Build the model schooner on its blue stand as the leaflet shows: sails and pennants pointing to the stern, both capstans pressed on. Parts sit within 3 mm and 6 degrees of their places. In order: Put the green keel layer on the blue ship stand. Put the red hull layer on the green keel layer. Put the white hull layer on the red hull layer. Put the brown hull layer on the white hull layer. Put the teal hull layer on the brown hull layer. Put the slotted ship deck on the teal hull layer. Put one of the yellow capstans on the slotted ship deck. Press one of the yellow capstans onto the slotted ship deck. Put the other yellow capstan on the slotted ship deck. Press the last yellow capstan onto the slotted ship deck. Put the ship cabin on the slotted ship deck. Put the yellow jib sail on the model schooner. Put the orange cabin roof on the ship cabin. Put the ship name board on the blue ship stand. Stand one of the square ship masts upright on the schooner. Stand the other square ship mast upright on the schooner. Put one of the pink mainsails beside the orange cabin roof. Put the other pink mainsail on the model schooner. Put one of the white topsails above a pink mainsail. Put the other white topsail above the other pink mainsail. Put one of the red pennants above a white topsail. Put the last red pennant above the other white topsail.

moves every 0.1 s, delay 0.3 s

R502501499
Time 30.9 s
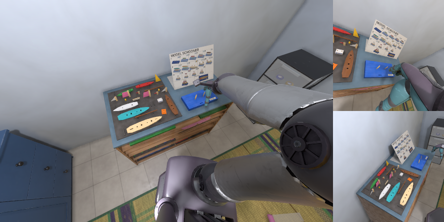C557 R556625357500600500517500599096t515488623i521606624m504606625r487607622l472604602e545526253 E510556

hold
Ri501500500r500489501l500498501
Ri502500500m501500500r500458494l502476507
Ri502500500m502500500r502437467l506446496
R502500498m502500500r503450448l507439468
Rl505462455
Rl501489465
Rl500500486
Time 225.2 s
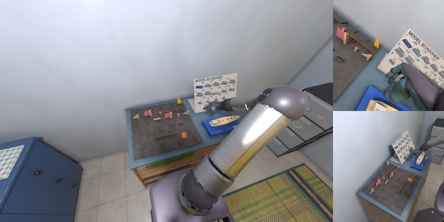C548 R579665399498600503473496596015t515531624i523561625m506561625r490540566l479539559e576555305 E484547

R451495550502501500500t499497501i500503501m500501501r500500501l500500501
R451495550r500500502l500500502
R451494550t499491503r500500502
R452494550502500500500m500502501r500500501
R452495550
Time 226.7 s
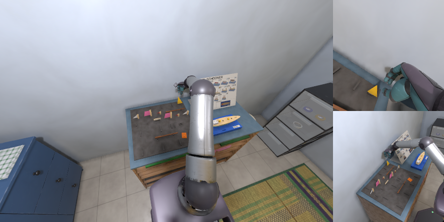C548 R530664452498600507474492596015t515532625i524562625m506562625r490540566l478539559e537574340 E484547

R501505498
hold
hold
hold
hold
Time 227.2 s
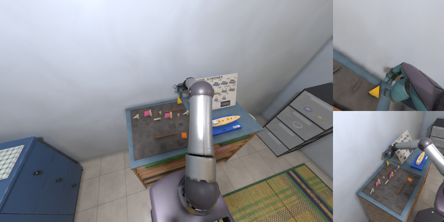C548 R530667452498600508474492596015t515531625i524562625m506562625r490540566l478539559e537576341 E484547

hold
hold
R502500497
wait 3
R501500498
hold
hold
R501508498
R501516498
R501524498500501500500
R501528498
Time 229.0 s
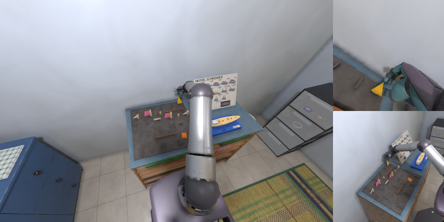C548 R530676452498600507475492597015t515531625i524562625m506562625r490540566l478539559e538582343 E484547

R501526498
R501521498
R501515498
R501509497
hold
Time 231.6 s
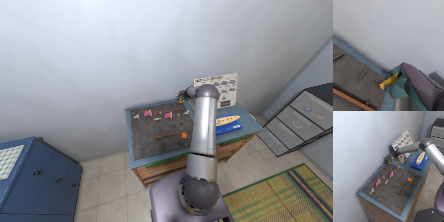C548 R537680444498600508475492597000t515541624i523553625m506554625r490540559l479540554e547577340 E484547

R554483449e540483469
R557484452500499501500t501512495r500501499l500501499e538487469
R559485454e535490470
R561486457e532493471
R563487460r499501499l500501499
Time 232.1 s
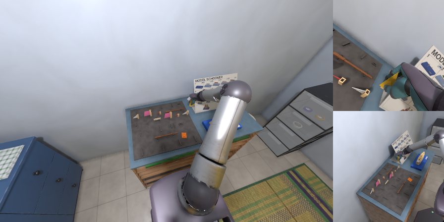C548 R557672424498600508474492596000t515541624i523553625m506554625r490541557l478541552e567565324 E484547

R564488462500499500500
R566489465
R567491468
R569493471
R571494474
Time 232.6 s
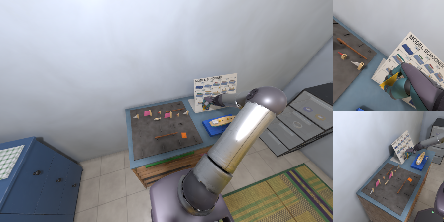C548 R582667409498600508473491596000t514541624i523553625m506553625r490542556l478542551e580562310 E484547

R572496477
R573497480500499500500
R573499484
R573500487
R568505490
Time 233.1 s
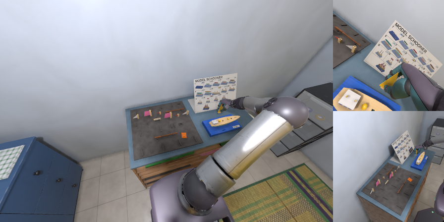C548 R610665400498600508473491596000t514541624i523553625m506553625r490542556l478542551e590566302 E484547

R559512493
R542518495
R525521497
R511518497
R503512498
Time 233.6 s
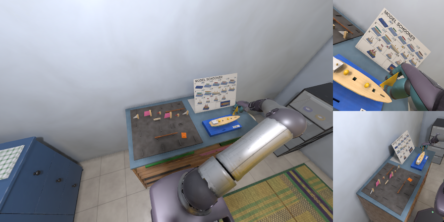C548 R635667397497600508472491596000t514541624i523553625m506553625r490542556l478542551e598580303 E484547

hold
hold
hold
hold
hold
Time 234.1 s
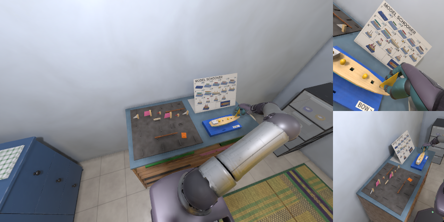C548 R638672397498600508472491596000t514541624i523553625m506553625r490542556l478542551e600584304 E484547

hold
R498499499
R497499499
hold
hold
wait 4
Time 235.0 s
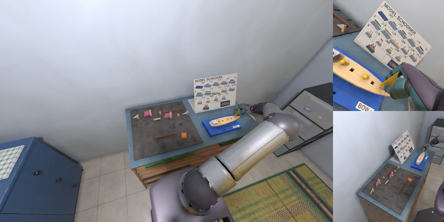C548 R638672397498600508472491596000t514541624i523553625m506553625r490542556l478542551e600584304 E484547

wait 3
R500501498501501502500
R500502498501502503500
R500505498
R500507498
R499507498
R499506498t501512496i499493497m500495498r500501500
R499504498
hold
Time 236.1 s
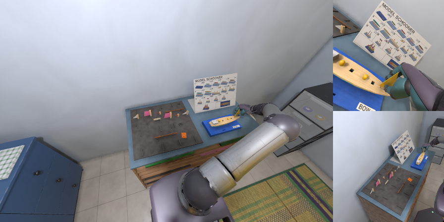C548 R638674397495599509474490596000t514541624i523553625m506553625r490542556l478542551e600585304 E484547

hold
hold
R499502498501500500500
R498504499
hold
hold
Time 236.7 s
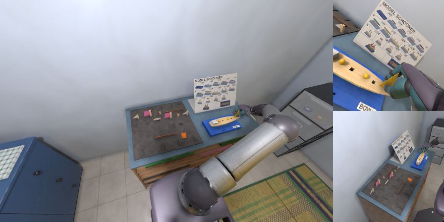C548 R638675397495599509474490596000t514541624i524552625m506554625r490543556l478542551e601586304 E484547

R499501498
hold
hold
R499500498t501506498i499497499m500497499
Rt500499500i500499500m500499500
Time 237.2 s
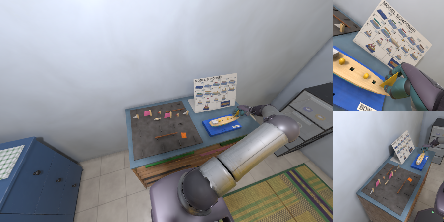C548 R638675397495599510474489596000t514541624i524552625m506554625r490543556l478542551e601587304 E484547

R499499498t500498500i500502500m500502500
Rt500496500i500504500m500504500
R499498499t500490500i501512500m500511500r500499502l500499501
R499496499t501488500i500513500m500512500r501497503l501497503
R499491499r500499505l501498506
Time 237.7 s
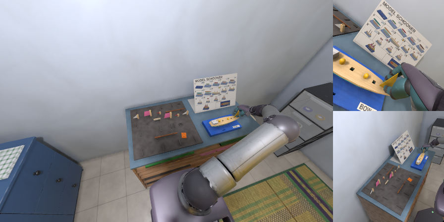C548 R638675397495599510474489596001t514538624i524554625m506555625r490543556l478542551e601586304 E484547

R499485498r500499504l501498505
R499479498l500500502
R499475498r500500502l500500502
R500477498r500500502
R499481498r500500502
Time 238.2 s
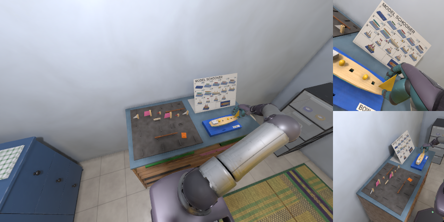C548 R638672397495599510474489596026t515526624i524567625m506567625r490541561l478539556e600584303 E484547

R499488498r500500502l501500502
Rr500500502
Rr500500502
hold
hold
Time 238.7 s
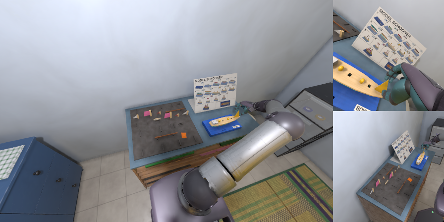C548 R638665397495599510474489596026t515526624i524567625m506567625r490541564l479539559e599580303 E484547

Rt500499501i500502501m500499500
Rt500491502i499511503m500493496
Rt500478502i497523502m499479477
Rt500469499i494528499m500478461
Rt500472497i494526496m500487459
Rt500482497i494516496m501497478
Rm501498491
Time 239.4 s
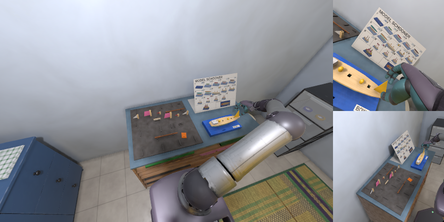C548 R638664397495599510474489596041t515511626i522585628m505551610r490541566l479539559e599580303 E484547

Rm500500495
hold
Rm500501497
hold
hold
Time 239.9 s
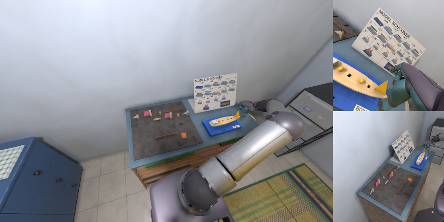C548 R638664397495599510474489596071t515488623i515606624m506543576r490541566l479539559e599580303 E484547

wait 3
R498490498500499500500t500506501i500494501
R493482497500497500500t500516501i500482498
R476484492500491500500t500515499i500483496
R456495487500485499500t500512495i500485488
R441507483500480499500t500511488i501489485
R433513482500477499500t501511485i500496493
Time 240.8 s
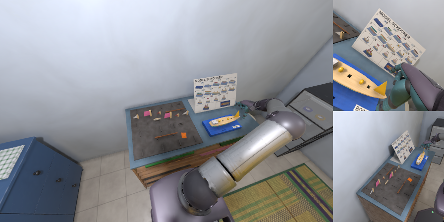C548 R637661397495599510473489596054t515499624i515592624m506544574r490541566l479539559e598578302 E484547

R430516481499476499500t500505491i501497495
R430517481499475499500t500502496i500500499e489490507
R430516481499475499500t499502500i500497498m500500499
R429517480499475499500t501502497i500499499m500499500
R429517480499475499500t500502500i500498499m500500499
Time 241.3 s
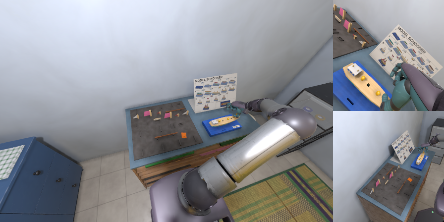C548 R614664391494600508447490585032t516514610i516579609m506544574r490541566l479539559e595570298 E484547

R429517480499475499500t500505499i501495498m500500497r500500497l500500498
R430517481499475499500t500500499i500501500m500500501r500499501l500500501
R430517481499475499500i500502500l500500501
R430517481499475499500m500500502r500500502
R430517480500475499500
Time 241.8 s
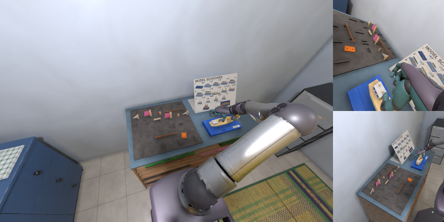C548 R587671384494600504422493562026t516518608i516574607m506544572r490541564l479539558e591566300 E484547

R430517480500475498500
R430517480500475499500
R429517481499475499500
R431517481499476499500
R441521484499480499500
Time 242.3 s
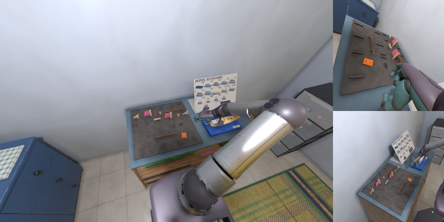C548 R559678377496600502405495532029t516516607i516578607m506543574r490540566l479539560e587565305 E484547

R454525486500484499500
R471525491500490499500
R485521494
R494516497500498500500
R498511498
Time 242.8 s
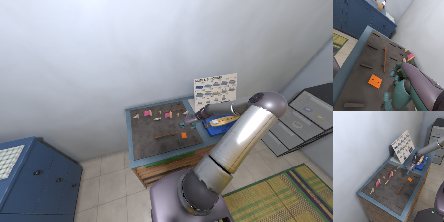C548 R536686371497600500400497504029t516516607i516578607m506543574r490540566l479539560e582569315 E484547

R500507499
hold
R500502499
hold
hold
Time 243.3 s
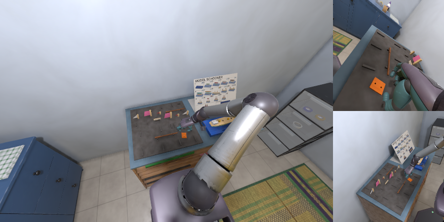C548 R533691370497600499400497501029t516516607i516578607m506543574r490540566l479539560e582572318 E484547

hold
hold
hold
R501500499
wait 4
R501507491
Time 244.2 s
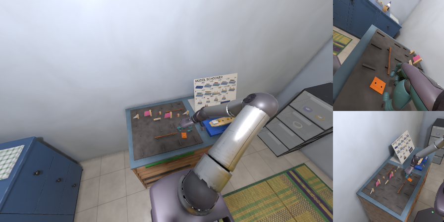C548 R534691370497600499400497501029t516516607i516578607m506543574r490540566l479539560e583572318 E484547

R501513486501501500500
R501521485
R500524489
R500522494
R500517497
hold
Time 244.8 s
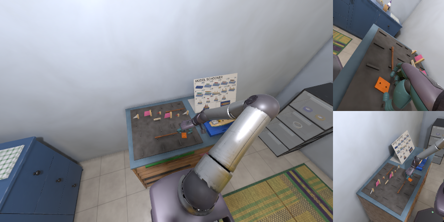C548 R534696367497600500400497502029t516516607i516578607m506543574r490540566l479539560e585575318 E484547

R500505499
hold
hold
hold
Rt501506499i500495500
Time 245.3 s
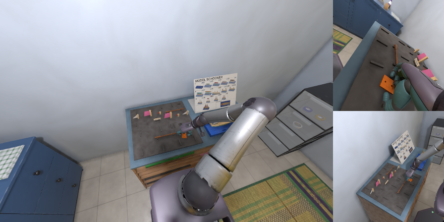C548 R534700366497600500400497502029t516516607i516578607m506543574r490540566l479539560e586578319 E484547

hold
Ri501495500
Ri500495500
Ri500495500
Rt500501500i500495500
Rt499499500i500499499
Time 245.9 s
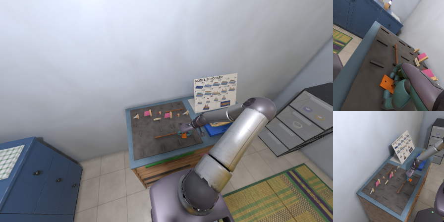C548 R534700366497600500400497502020t517522606i517571608m506543574r490540566l479539560e586578319 E484547

R500501498t500502500i501498499m500500498r500500498l500500498
Rt500504499i501496498m500500497r500500497l501500497
Rm500500497r500500497
Rt501506498i501493498m500500497r500500497l501501497
R499500498m500500497r500500497
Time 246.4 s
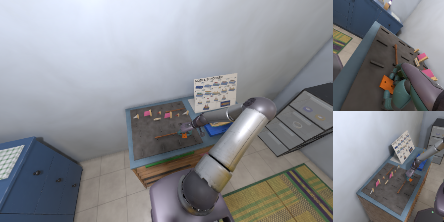C548 R534700366497600500400497502019t516522606i517569607m506543572r490540564l479539558e586578319 E484547

R499498499m500500497r500500497l500500498
R499496499m500500497r500500497l500500498
R500494499
R500493499m500500497r500501497l500501498e491497507
R500492499
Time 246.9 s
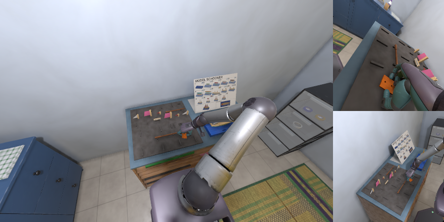C548 R534700366497600500400497502018t517523606i517569608m506544568r490540560l479540555e586578319 E484547

R500492499m500500497l500501498
R500493499m500501498r499501499
R500495498
hold
Rm500501499r500501499
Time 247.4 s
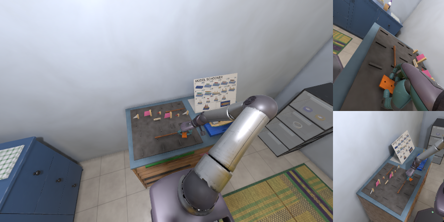C548 R534697366497600500400497502018t517523607i517569608m506544564r490541557l478541552e585575318 E484547

hold
R500500499
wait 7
R504491500500502500500
R509483501500506500500
R520478505500512500500
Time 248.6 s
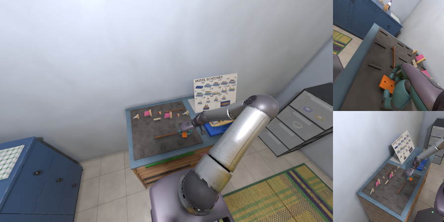C548 R534696366497600500400497502019t517523607i517569608m506545562r490542556l478541551e584574318 E484547

R529479507500518500500
R536481510500522501500
R540482510500524501500
R542483511500525501500
R542483511499526501500
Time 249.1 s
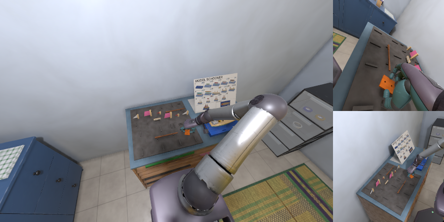C548 R542689369497600501402497518019t517523607i517569608m506545562r490542556l478541551e586569311 E484547

R542483511499526500500
R542482511499526500500
R542482511500525500500
R542482511500525500500
R542483511500525501500
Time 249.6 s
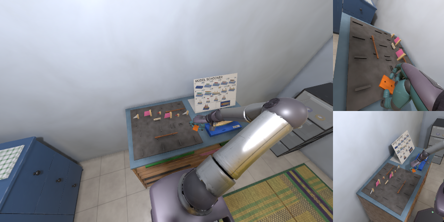C548 R558682374496600500414496551019t517523607i517569608m506545562r490542556l478541551e589565302 E484547

R542483511500526501500
R542483511500526500500
R542482511500526500500
R541482511500525500500
R540483510500525501500
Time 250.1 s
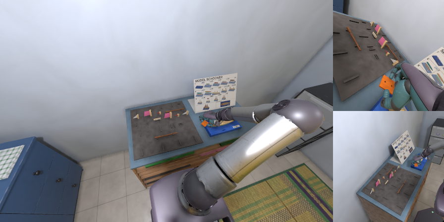C548 R575675379496600501437496577019t517523607i517569608m506545562r490542556l478541551e589561296 E484547

R537491509500523500500
R532501508500519500500
R520511505500513500500
R511516502
R504513500
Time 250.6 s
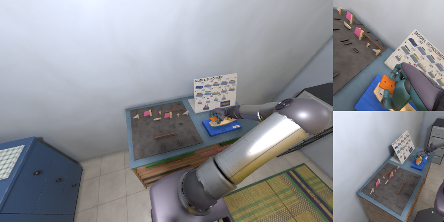C548 R590670383496600502465496594019t517523607i517569608m506545562r490542556l478541551e587558294 E484547

hold
R499503498
R499501498
hold
hold
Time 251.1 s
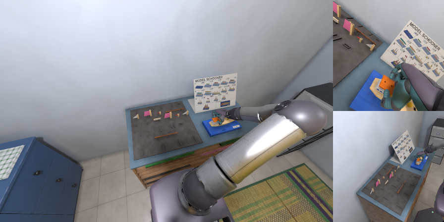C548 R593674384496600503471496595019t517523607i517569608m506545562r490542556l478541551e589561295 E484547

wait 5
R499501498500501500500
R499502497500502500500
R499505497
R499508497
R499508498
R500507498
hold
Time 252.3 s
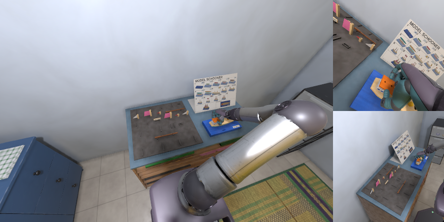C548 R593675384496600503472496596019t517523607i517569608m506545562r490542556l478541551e590561295 E484547

hold
R499501499
hold
hold
hold
R500504498501500501500
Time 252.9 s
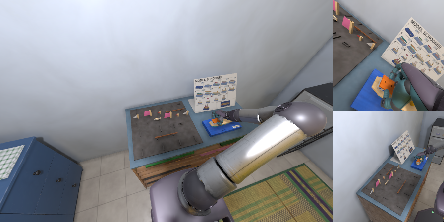C548 R593677384496600503472496596019t517523607i517569608m506545562r490542556l478541551e591562296 E484547

R500506498e500508512
R500506498
R499504498
hold
hold
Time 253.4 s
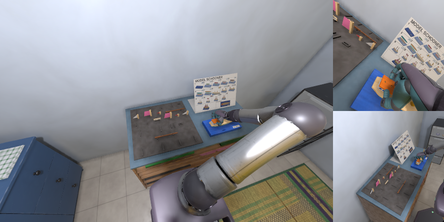C548 R593678384495600503472496596019t517523607i517569608m506545562r490542556l478541551e591563296 E484547

hold
Ri501493498
Rt500503499i500497499
R499500498t500499500i500501500
R499499498t500497500i500502500
R500497498t499495500i500504500
R500493498t499492502i499509500m500499503r500499502l500499502
R500489498t499494501i499507500m500498507r500499504l501497503
R500486499t499497501m500498507r500499503l500498505
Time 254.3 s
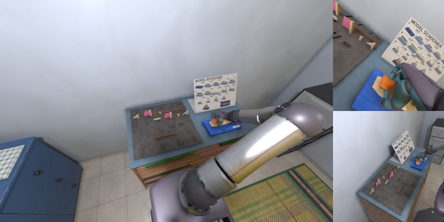C548 R593678384495600503472495596022t517521606i517571608m506545562r490542556l478541551e591563296 E484547

R499487499m500499507r500499506l500500504
R499491499m500500505l501500503
Rr500500504l501500502
Rm500501502r500500502l500500502
Rr500500502l500500502
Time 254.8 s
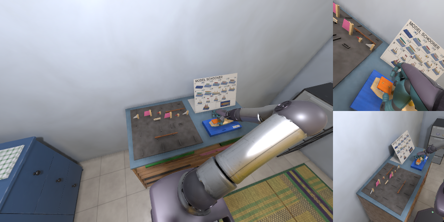C548 R593674384495600503472495596031t516515608i516579608m506543571r490540562l478539557e589560295 E484547

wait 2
Rt500500501i499501502
Rt501496508i498507510
Rt504487514i499516516
Rt501479514i500520513
Rt498479507i501514506
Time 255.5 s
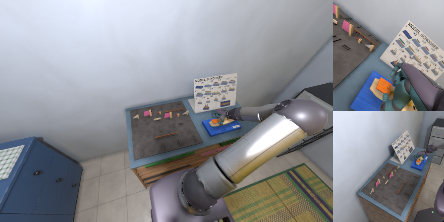C548 R593673384495600503472495596034t516514610i515581612m506544574r490540566l479539560e588560295 E484547

Rt500486501i501506501
Rt498494499i500504499
Ri500503499
hold
hold
